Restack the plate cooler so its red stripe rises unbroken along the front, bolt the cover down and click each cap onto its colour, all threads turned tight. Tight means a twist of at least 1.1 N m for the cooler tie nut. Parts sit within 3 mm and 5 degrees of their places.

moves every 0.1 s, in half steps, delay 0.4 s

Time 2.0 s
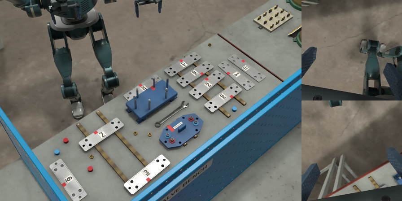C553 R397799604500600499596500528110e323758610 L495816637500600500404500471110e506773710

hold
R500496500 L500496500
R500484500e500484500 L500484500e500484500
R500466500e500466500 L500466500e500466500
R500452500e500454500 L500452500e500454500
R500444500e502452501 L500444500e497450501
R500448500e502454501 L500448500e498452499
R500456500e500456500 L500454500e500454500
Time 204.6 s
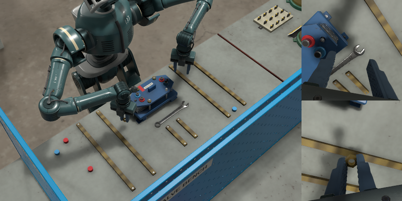C553 R470857497500600499594499466017e400799471 L538840557498600500598502483052e568769625

R557478550501464498500 L588516522500462497500
R560478550500464500500 L585526520498462499500e502532520
R558478552500464500500 L570536517500466500500
R558480552500464500500 L542542512500472500500
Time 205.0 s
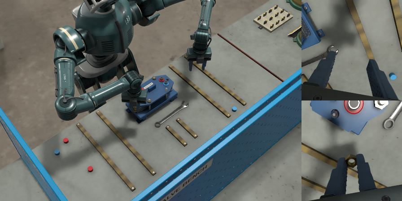C553 R482852508500600499600500492017e417798471 L558841561498600499599502511052e567772635

R558482552500464500500 L517534504500460497500
R557484553500464500500 L504520501501428498500
R557488553501462498500 L503508500500402500500e500498500
R559492555501462498500 L501504498500392500500e500494497
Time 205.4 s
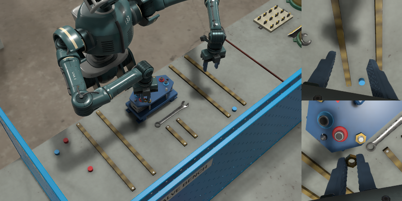C553 R494847518500600499598500519017e433796475 L575846565498600499593502537052e568778639

R557500553500464497500 L498502499500392500500
R554512554498464499500 L498504499500392500500
R543524542500468500500 L500504500500390500500e500498500
R525532523500476500500 L500504500500392500500
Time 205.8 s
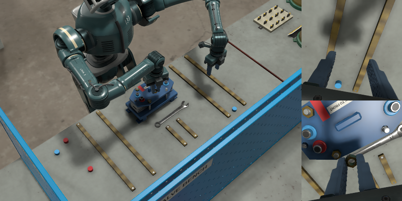C553 R506844529500600499590500544017e448794483 L577851566498600499566502575052e568780639

R511530509501460498500 L500504500500392500500
R503518503501424498500 L500506500500392500500e500498497
R502508501498396499500 L500504500500390500500e500506503
R500504500498384499500 L500504500500390500500
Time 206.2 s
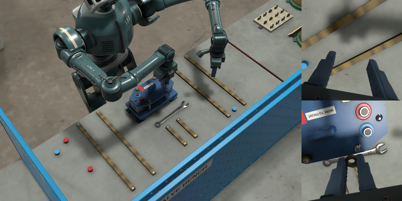C553 R517846540500600499576501565017e460794492 L577852566498600499495501600052e568779639

R499504502500384500500 L499504502500392500500
R498504499499384502500 L500504500500392500500
R498502499499408502500 L500504500500414500500
R500502500500452500500 L500502500500454500500e500494497
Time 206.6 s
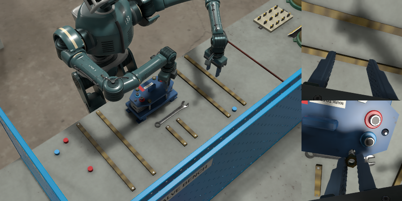C553 R519850541501600499537500593017e461796494 L577853566499600499426500568052e568779639

hold
hold
R500500500500500500500
hold
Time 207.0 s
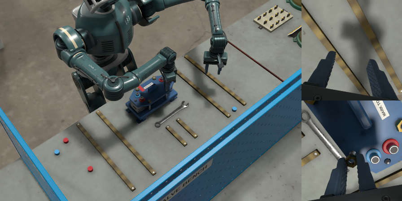C553 R519851541500600499462501592017e461795494 L577854566499600499400499503052e568781639

hold
R500502500500494500500
R502504501500486500500
R500508503500482500500
R500512503500484500500
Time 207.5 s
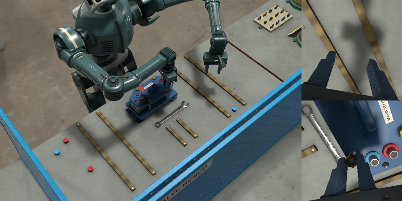C553 R519851541500600499456501590017e461795494 L577854566499600499400499496052e568780639

R500514500500490500500
R500516500
R498516499
R500516500500506500500
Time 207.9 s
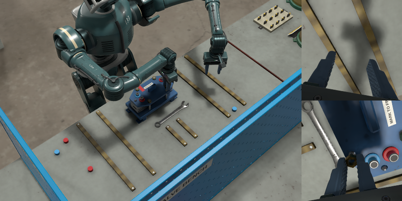C553 R519852541500600499448501585017e461795494 L577854566499600499400499497052e568780639

R500510500500544500500
R500506500500584500500
R500506500500606500500
R500506500500612500500
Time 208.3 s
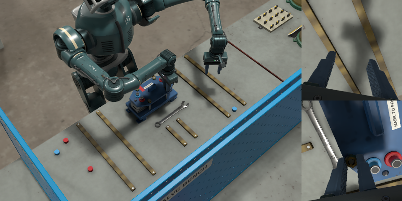C553 R519855541501600499446501584017e461797494 L577854566499600499400499497052e568780639

R500506500502612501500
R499506502502614501500
R499506502500612500500
R499506502500612500500
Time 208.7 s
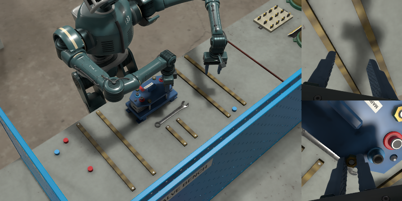C553 R519856541501600499500501600017e461798494 L577854566499600499400499497052e568780639

R499506502501612498500
R499506502501612498500
R499506502501614498500
R499504502503612500500e497518500
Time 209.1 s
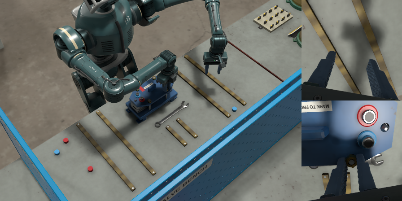C553 R519856541500600499571501570017e461799494 L577854566499600499400499497052e568780639

R499504502503612500500
R499504502501612498500
R499504502500614500500
R500504503500612500500
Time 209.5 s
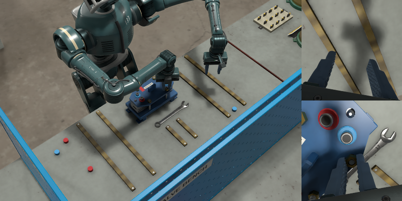C553 R519856541501600499600499498017e461800494 L577854566499600499400499497052e568780639

R500504503501612498500e497522503
R500504503501612498500
R500504503501612498500
R500504503501612498500
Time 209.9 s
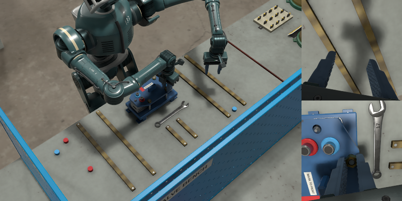C553 R519856541500600499569499428017e460803494 L577854566499600499400499497052e568780639

R502504501501612498500
R502504501503612500500
R502504501503612500500
R502504501501614498500
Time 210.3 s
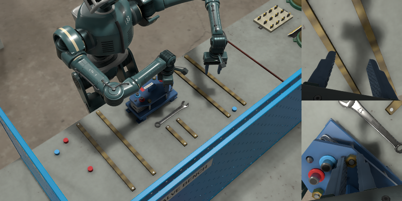C553 R519856541500600499498499400017e460807495 L577854566499600499400499497052e568780639

R502504501501612498500e498526509
R502504501501612498500e499514504
R502504501501612498500e500500500
R502504501501612498500
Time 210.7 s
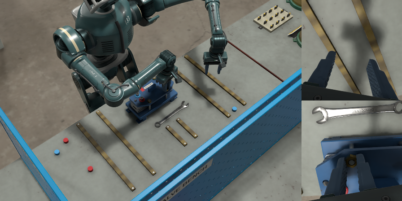C553 R519856541500600499427499431017e460810496 L577854566499600499400499497052e568780639

R502502501501614498500
R500502500501606498500
R500502500501568498500
R500502500501528498500
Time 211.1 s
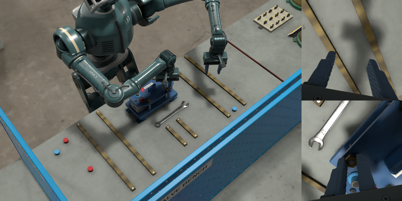C553 R519856541500600498400500503017e460812497 L577854566499600499400499497052e568780639

hold
hold
R500502500500500500510
R500502500500500500508
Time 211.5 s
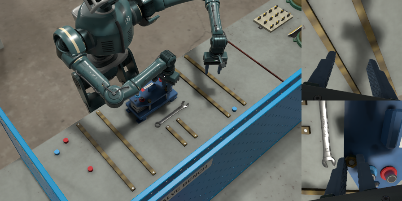C553 R519856541500600499419501559017e460814498 L577854566499600499400499497052e568780639

R500500500
hold
R500498500500494500500
R500498500500456500500
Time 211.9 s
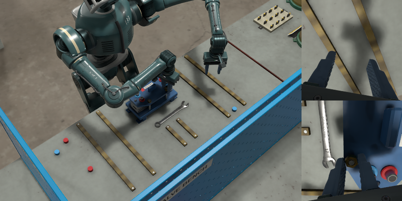C553 R519856541500600499419501559026e460815498 L577854566499600499400499497052e568780639

R500496500500414500500
R500496500500392500500
R500496500500388500500
R500496500500388500500
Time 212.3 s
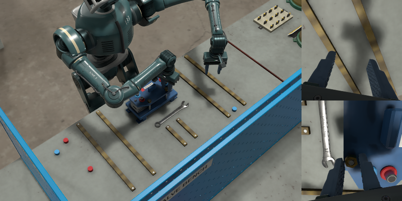C553 R519856541500600499417501556025e460815498 L577854566499600499400499497052e568780639

R498496499500388500500
R498496499500386500500
R500496500500388500500
R502496501500388500500
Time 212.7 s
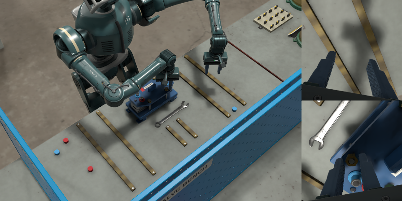C553 R519855541500600499401500484025e460810496 L577854566499600499400499497052e568780639

R500500500500386500500
R500500500500386500500
R500500500500386500500
R500500500498386499500
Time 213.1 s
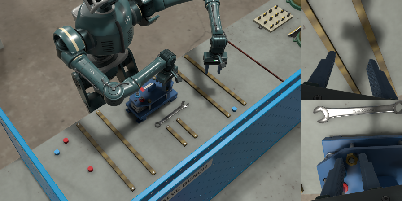C553 R519854541500600499443500418025e460806495 L577854566499600499400499497052e568780639

R500500500498386499500
R500500500500388500500
R500500500500388500500
R500500500500386500500
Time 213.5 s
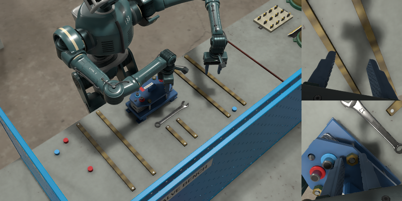C553 R519854541500600499520499402025e460803494 L577854566499600499400499497052e568780639

R500500500500388500500
R500500500499386502500
R500500500499388502500
R500502500500386500500
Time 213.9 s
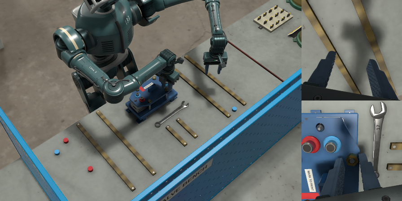C553 R519854541501600499585499447025e461800494 L577854566499600499400499497052e568780639

R500504500500388500500
R500504500500388500500
R500504500500386500500
R500504500500386500500
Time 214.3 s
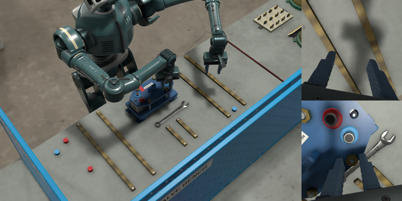C553 R519854541500600499597500524025e461798494 L577854566499600499400499497052e568780639

R500504500500394500500
R500502500500430500500
hold
hold
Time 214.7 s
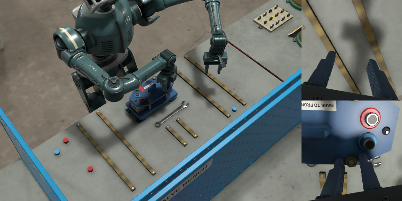C553 R519855541500600499550501587025e461797494 L577854566499600499400499497052e568780639

R500500500500500500475
hold
hold
hold
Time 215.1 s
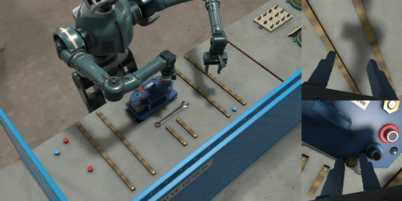C553 R519856541500600499511501599025e461796494 L577854566499600499400499497052e568780639

R500500500500508500500
R500500500500546500500e498508499
R500500500500586500500
R500500500500610500500
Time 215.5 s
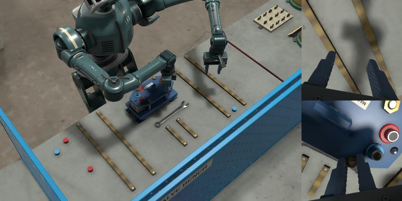C553 R519856541500600499511501599017e461796494 L577854566499600499400499497052e568780639

R500500500500614500500
R500500500500614500500
R500500500500614500500e499512502
R500500500500616500500
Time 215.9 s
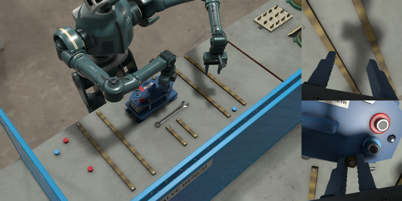C553 R519856541500600499549501587017e461798494 L577854566499600499400499497052e568781639

R500500500501614498500
R500500500500614500500
R500500500500614500500
R500500500500614500500
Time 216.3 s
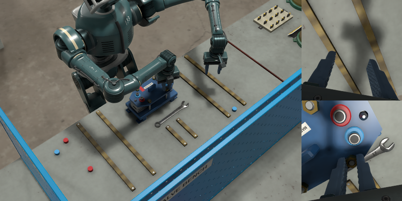C553 R519856541500600499597500524017e461799494 L577853566499600499400499497052e568781639

R500500500501614498500
R500500500501614498500e497516500
R499500502500614500500
R499500502500614500500
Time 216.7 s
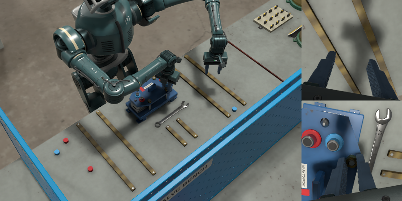C553 R519856541500600499584499445017e461801494 L577854566499600499400499497052e568780639

R499500502500614500500
R499500502500614500500
R499500502501614498500e497520503
R499500502501614498500
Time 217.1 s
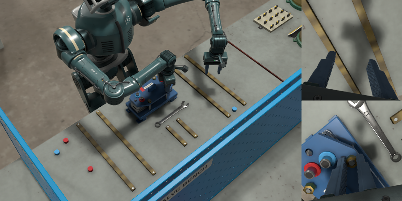C553 R519856541500600499518499402017e460804495 L577854566499600499400499497052e568780639

R499500502500614500500 L500500500
R499500502502614501500
R499500502503614500500
R499500502501614498500
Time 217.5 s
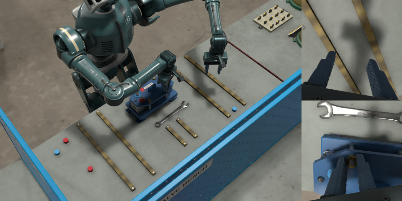C553 R519856541501600499441499419017e460807495 L577854566499600499400499497052e568780639

R500500503501614498500
R500500503501614498500e497528510
R500500503501606498500
R500500503501570498500
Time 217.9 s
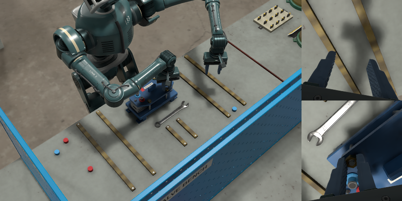C553 R519856541500600499401500488017e460810496 L577854566499600499400499497052e568780639

hold
hold
hold
R502498501500500500510
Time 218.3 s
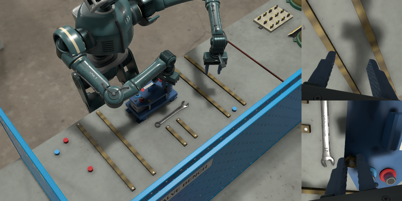C553 R519856541500600499420501560017e459815498 L577854566499600499400499497052e568780639

R502498501500500500508
hold
R500500500501498498500
R500498500501474498500
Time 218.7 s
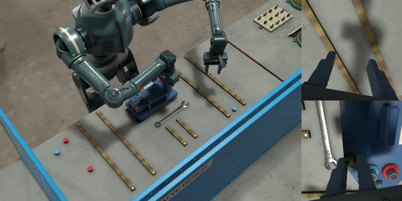C553 R519856541500600499423501564017e459816498 L577854566499600499400499497052e568780639

R500498500500432500500
R498496499499400502500
R498496499500390500500
R500496500500388500500
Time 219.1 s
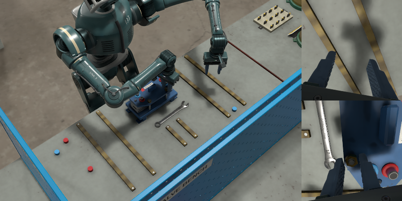C553 R519856541501600499422501563025e459816498 L577854566499600499400499497052e568780639

R501498498500386500500
R500498500500386500500
R500498500500386500500
R500500500500388500500
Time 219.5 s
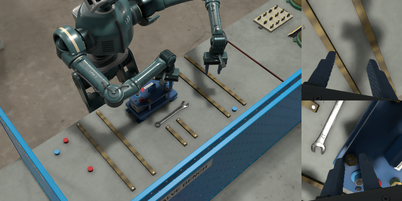C553 R519855541500600499400500499025e460812496 L577854566499600499400499497052e568780639

R500500500500388500500
R500500500500386500500
R500500500498386499500
R500500500500386500500
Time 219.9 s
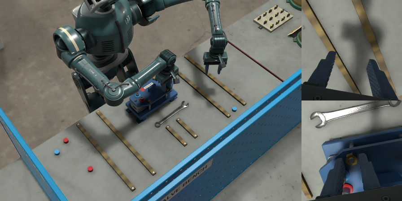C553 R519855541500600499431500427025e460807495 L577854566499600499400499497052e568780639

R500500500500388500500
R500500500500388500500
R500500500500386500500e500498500
R500500500500386500500
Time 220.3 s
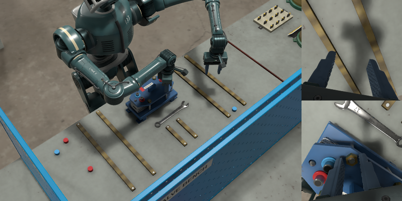C553 R519855541501600499505499400025e460804495 L577854566499600499400499497052e568780639

R500500500500386500500
R500500500500388500500
R500500500500388500500
R500502500500388500500
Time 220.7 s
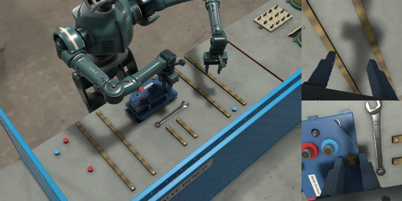C553 R519855541500600499576499435025e460802494 L577854566499600499400499497052e568780639

R500504500500386500500
R500504500500386500500
R500504500500388500500
R500504500500386500500
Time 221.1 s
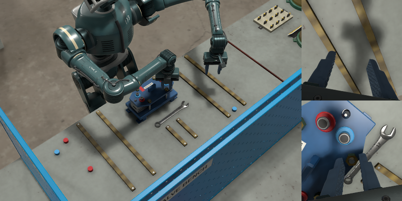C553 R519855541500600499600500509025e461800494 L577854566499600499400499497052e568780639

R500504500498388499500
R500502500498412499500
R500502500500454500500
R500500500
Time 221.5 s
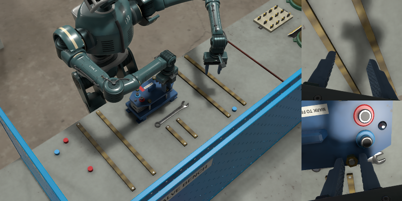C553 R519856541500600499563500578025e461798494 L577854566499600499400499497052e568780639

hold
R500500500500500500475
hold
hold
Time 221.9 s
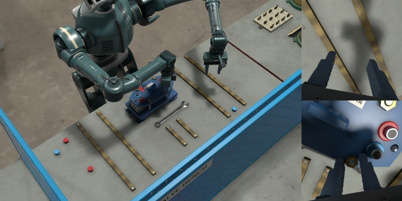C553 R519856541501600499517501599025e461797494 L577854566499600499400499497052e568780639

R500500500
R500500500500524500500
R500500500500566500500
R500500500500600500500
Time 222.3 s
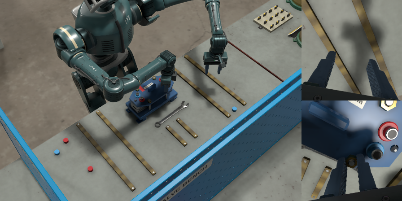C553 R519856541501600499517501599017e461797494 L577854566499600499400499497052e568780639

R500500500500612500500
R500500500500614500500
R500500500500612500500e499518502
R500500500500614500500
